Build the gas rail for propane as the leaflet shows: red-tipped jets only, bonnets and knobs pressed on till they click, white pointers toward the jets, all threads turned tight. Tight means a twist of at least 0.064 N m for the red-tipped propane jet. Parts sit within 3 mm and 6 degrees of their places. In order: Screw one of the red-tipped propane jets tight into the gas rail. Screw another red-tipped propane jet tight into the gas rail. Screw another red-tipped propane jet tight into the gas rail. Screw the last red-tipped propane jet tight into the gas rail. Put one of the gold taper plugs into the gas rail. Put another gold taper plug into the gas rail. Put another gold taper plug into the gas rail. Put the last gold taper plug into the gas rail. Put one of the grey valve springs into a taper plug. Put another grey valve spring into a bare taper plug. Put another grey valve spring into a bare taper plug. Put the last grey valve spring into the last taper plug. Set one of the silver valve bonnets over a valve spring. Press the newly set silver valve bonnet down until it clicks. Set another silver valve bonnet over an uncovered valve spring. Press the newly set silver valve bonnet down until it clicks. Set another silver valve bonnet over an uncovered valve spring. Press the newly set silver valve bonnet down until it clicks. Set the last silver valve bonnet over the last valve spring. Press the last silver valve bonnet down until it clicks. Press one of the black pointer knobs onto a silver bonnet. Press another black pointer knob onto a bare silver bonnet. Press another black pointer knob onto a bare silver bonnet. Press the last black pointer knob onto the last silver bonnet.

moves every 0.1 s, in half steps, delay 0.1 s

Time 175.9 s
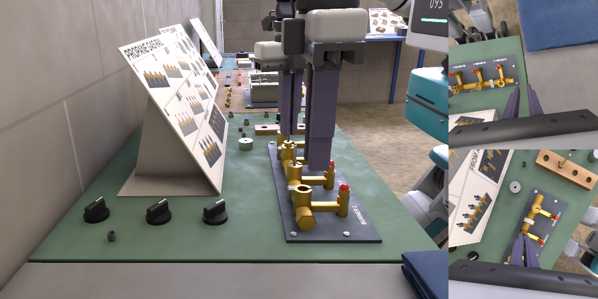C523 R529560415500600500597500524004e560474481 L526546348500600500495500400019e588489307

R500514500
R500514500
R499508502
R499506502
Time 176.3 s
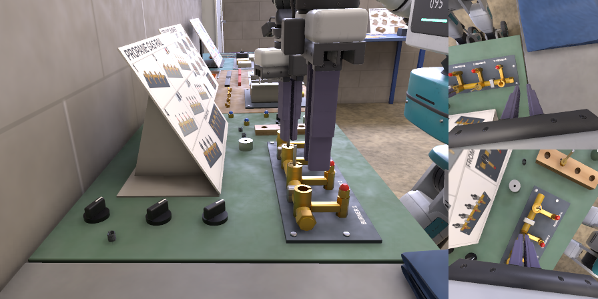C523 R529562415500600500597500524004e559475481 L526546348500600500495500400019e588489307

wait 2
R499500502
R499494502
R499490502
R500484500
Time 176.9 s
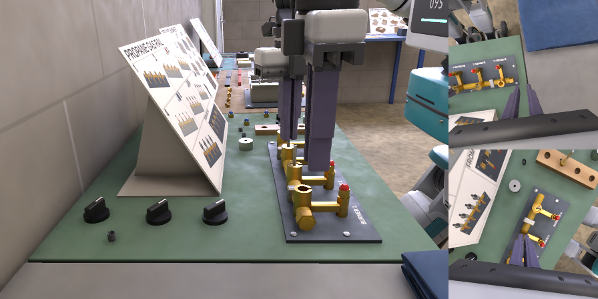C523 R529562415500600500597500524004e559475481 L526546348500600500495500400019e588489307

R501478498
R500470496
R503464490
R505464487
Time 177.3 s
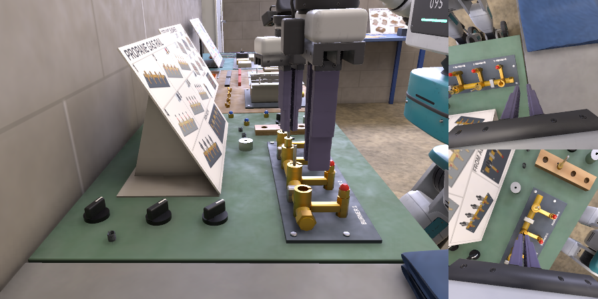C523 R529556414500600500597500524004e560473481 L526546348500600500495500400019e588489307

R503478490
hold
hold
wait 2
R497508505
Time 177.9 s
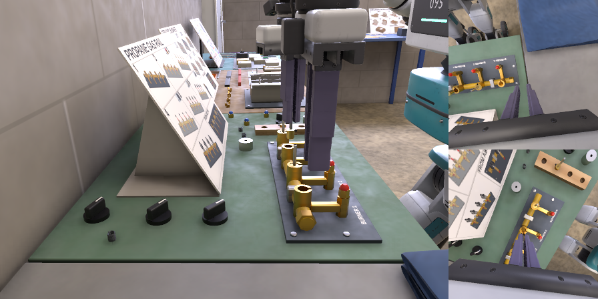C523 R530552412500600500597500524004e561471479 L526546348500600500495500400019e588489307

R496516512500502500500
R496520512
R499520506e501500503
R499516502
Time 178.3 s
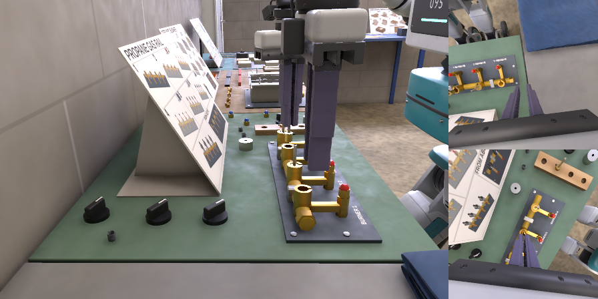C523 R529556414500600500597500523004e561472481 L526546348500600500495500400019e588489307

R500514500
R500514500
R500514500
R500512500
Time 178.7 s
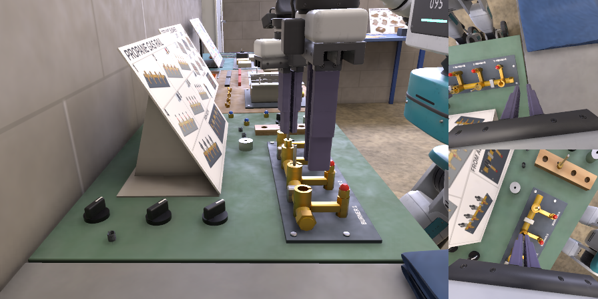C523 R529559415500600500597500523004e560473480 L526546348500600500495500400019e588489307

R500512500
R500514500
R500516500
R500510500
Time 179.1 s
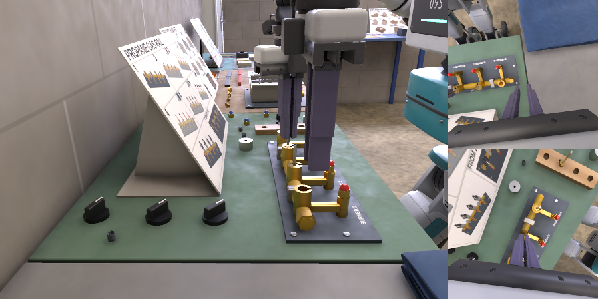C523 R529562415500600500597500523004e560474480 L526546348500600500495500400019e588489307

hold
L500500500
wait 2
R500500500
R500494500
R500488500
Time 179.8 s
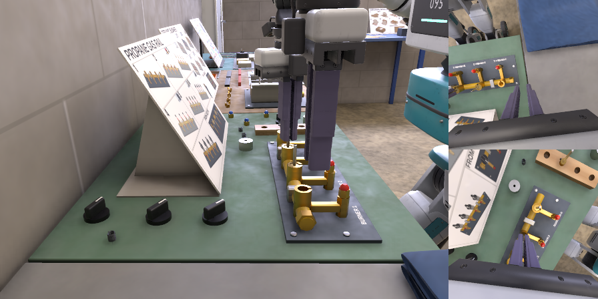C523 R529562414500600500597500523004e560474480 L526546348500600500495500400019e588489307

R500484500
R499478497
R500470496
R502464492
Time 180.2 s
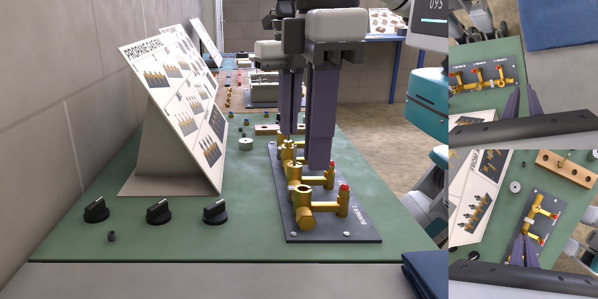C523 R529558414500600500597500523004e560473480 L526546348500600500495500400019e588489307

R504464488
R504478493
hold
hold
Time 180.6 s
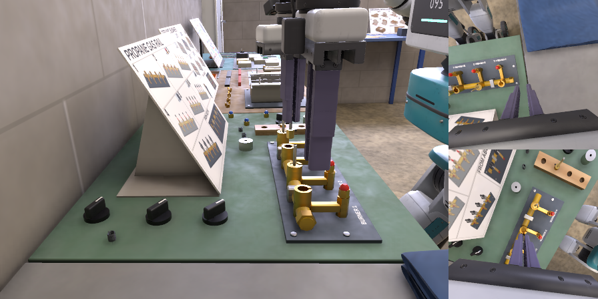C523 R530552413500600500597500523004e562470479 L526546348500600500495500400019e588489307

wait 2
R497508505500498500500
R497518510
R497522510499498502500
R499520506
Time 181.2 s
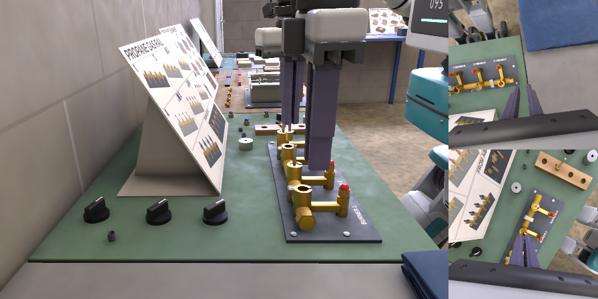C523 R529554414500600500597500524004e561471480 L526546348500600500495500400019e588489307

R500516504500500500500
R499514502
R500514500
R500514500
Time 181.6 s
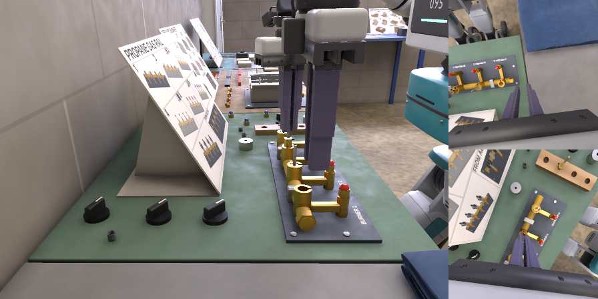C523 R529558415500600500597500525004e560472481 L526546348500600500495500400019e588489307

R500514500
R500514500
R500514500
R500514500
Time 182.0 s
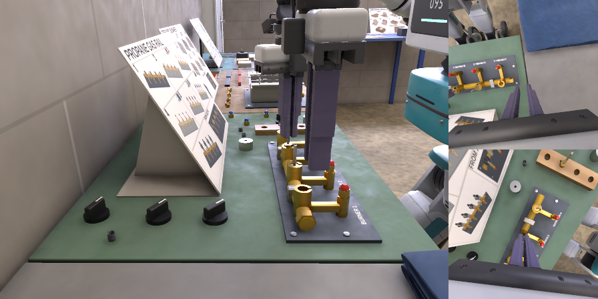C523 R529561415500600500597500525004e560474481 L526546348500600500495500400019e588489307

hold
R500506500
hold
hold
R500502500
R500500500500500500510
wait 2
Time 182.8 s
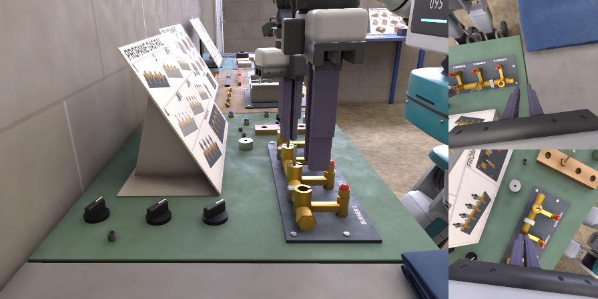C523 R529562415500600500597500525004e560474480 L526546348500600500495500400019e588489307

hold
hold
hold
R500496500
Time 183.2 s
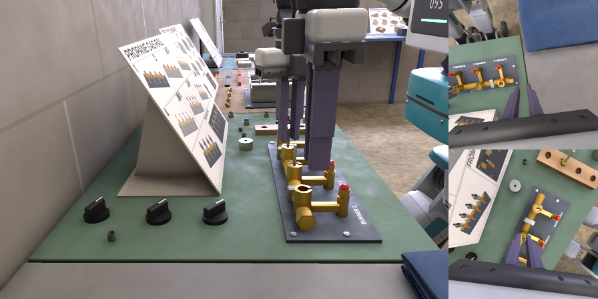C523 R529562415499600500597501525014e560474480 L526546348500600500495500400019e588489307

R500476500
R499458506
R500460543500496500500
R502470585500494500500
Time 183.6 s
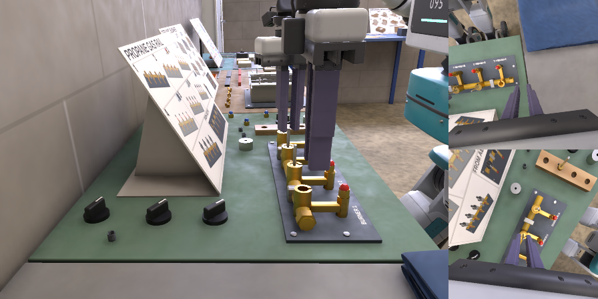C523 R529556416499600500597501525014e561472481 L526546348500600500495500400019e588489307

R501476612500494500500
R504478620501492498510
R504478620501492498500
R503476622501492498500
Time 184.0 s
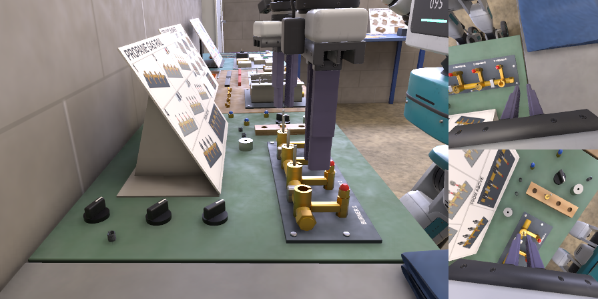C523 R530551441499600499595501530014e563466503 L526546348500600500495500400019e588489307

R502478624501492498500
R502478624503492499500
R502478624503492499500
R503478622503492499500
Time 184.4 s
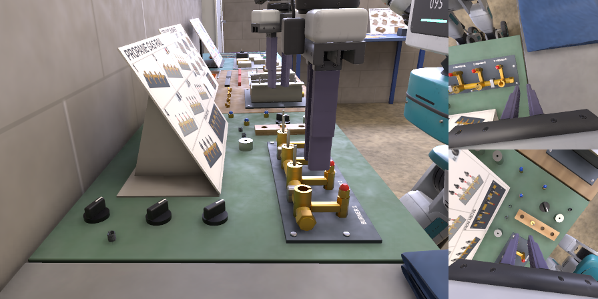C523 R531546468499600499593501536024e572465527 L526546348500600500495500400019e588489307

R502478624503492499500e558510579
R502476624501492498500e559514572
R504476623501492498500e557520567
R504478620503494499500
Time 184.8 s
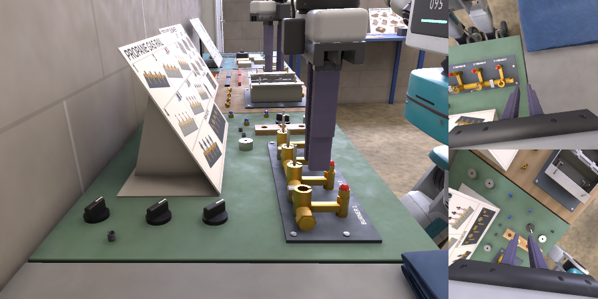C523 R532540495499600499591501542024e585468545 L526546348500600500495500400019e588490307

R501480607503494499500
R501484591503494499500
R500488568503496499500
R501492541
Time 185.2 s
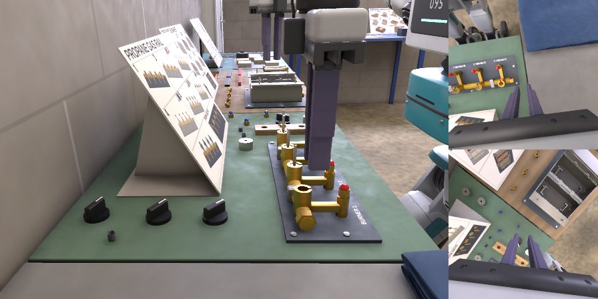C523 R533537517500600499589501546024e596473556 L526546348500600500495500400019e588490307

R499496520
hold
hold
hold
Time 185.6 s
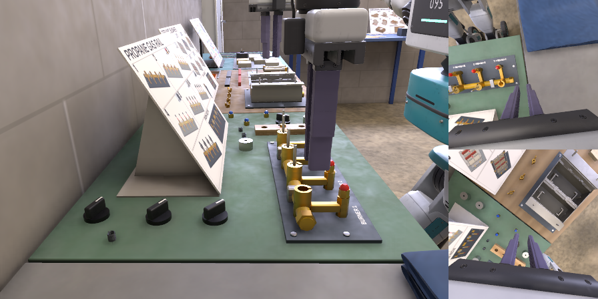C523 R533536520500600500589500546024e598475558 L526546348500600500495500400019e588490307

B504500500
B517500500
R498502499500498500500 B532500500
B543500500
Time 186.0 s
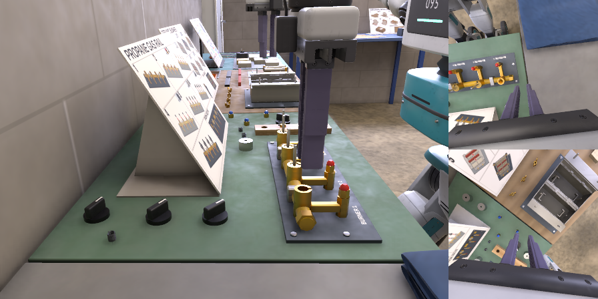C523 R529535521499600500589501547024e595474558 L522545348500600500495500400019e585490307

B547500500
B542500500
B528500500
B511500500
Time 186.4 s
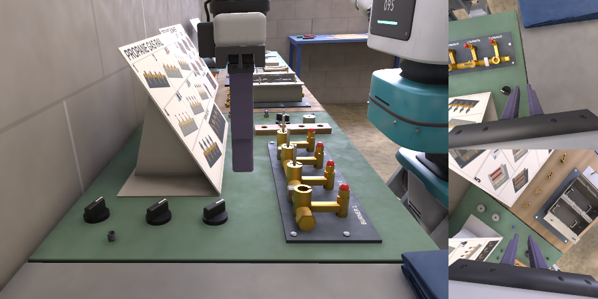C523 R508536521500600500588500547024e576475559 L502546349501600500495500400019e566489308

hold
hold
hold
R497500501
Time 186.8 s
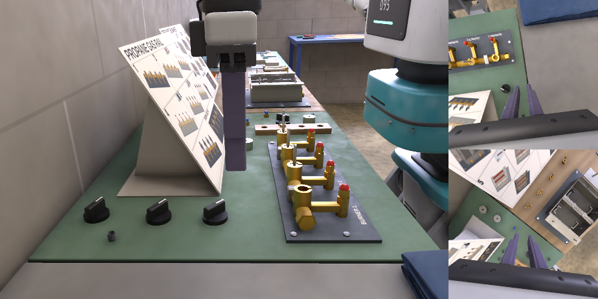C523 R508536521500600500588500547024e573475559 L501546349500600500495500400019e563489308

hold
hold
hold
L505502521500496500500
L512504545501490498500
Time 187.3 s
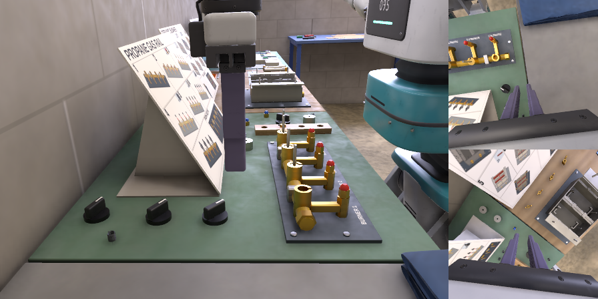C523 R508536521500600500588500547024e573474559 L501546349500600500495500400019e563489308

L517504570499484497500
L522506589499480497500
L526508603501476498500e460480533
L528508608502474496500e457476538
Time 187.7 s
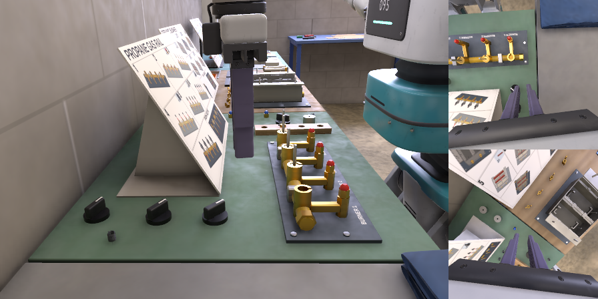C523 R508536521500600500588500547024e573474559 L505547364502600500507500400019e558488312

L529508611502474496500e452476547
L529510611502474496500e451476553
L529508611504474497500
L529508611504476497500
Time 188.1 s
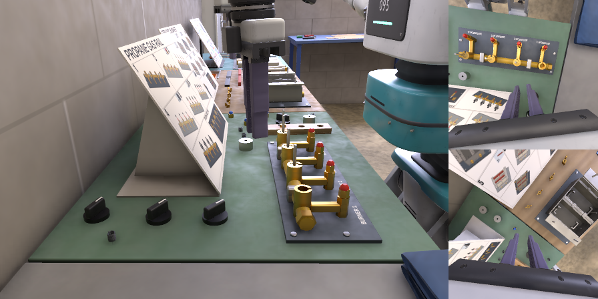C523 R508536521500600500588500547024e573475559 L512549388504600500526499404019e547482323

L527508610502476496500
L528508613502474496500
L528508613504474497500e461482581
L529508611505474498500e468480585
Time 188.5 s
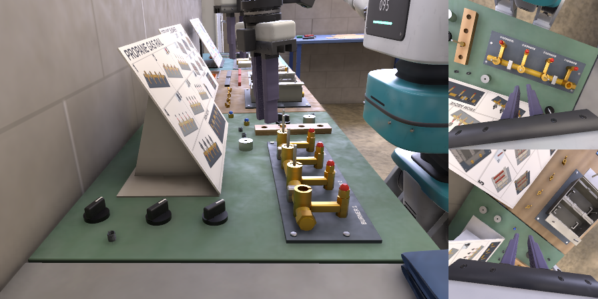C523 R508536521500600500588500547024e573474559 L518551412506600502545499410019e536478339

L527506610504474497500e473484588
L526506612504474497500
L526508612504474500500
L527508610504476500500
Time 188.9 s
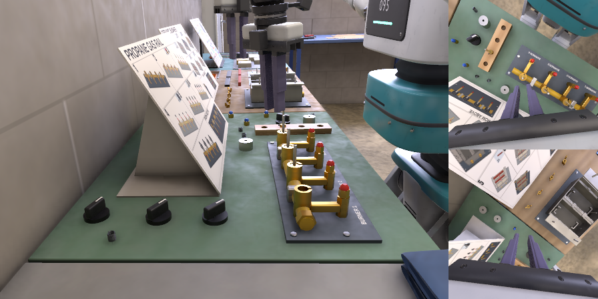C523 R508536521500600500588500547024e573475559 L525552437507600504561499421019e530475360

L527508610504476497500
L525510609504474497500e502498597
L525514597504476500500
L521516579504482500500
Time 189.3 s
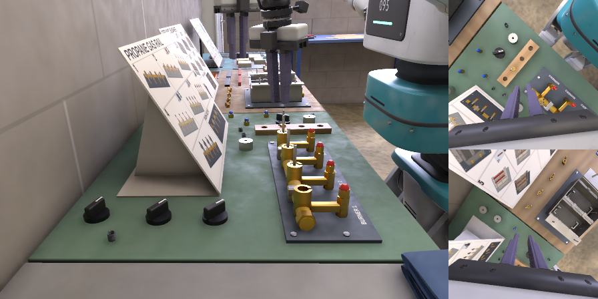C523 R508536521500600500588500547024e573474559 L532554461508599507576499435019e529475383

L512518554504488500500
L504518530503492499500
L501510512
L498502504502498501500
